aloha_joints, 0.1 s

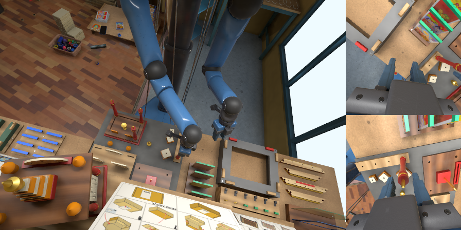R joints -42 37 56 0 -93 -48, 500 165 979, 0 0 -100, 100 0 0, 39. L joints 16 -8 127 -4 -105 13, 403 323 1034, 22 13 -97, 50 -86 0, 35. Torso joints 829. Base. Camera 764 65 1822, -47 1 -89, -22 97 13
[0.279, -0.131, 2.208, -0.065, -1.827, 0.222, 0.37, -0.735, 0.642, 0.977, 0.002, -1.616, -0.832, 0.42, 0.829, 0.000, 0.000, 0.000]

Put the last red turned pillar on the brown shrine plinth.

[0.279, -0.131, 2.208, -0.065, -1.827, 0.222, 0.37, -0.735, 0.649, 0.911, 0.002, -1.556, -0.831, 0.42, 0.829, 0.000, 0.000, -0.001]
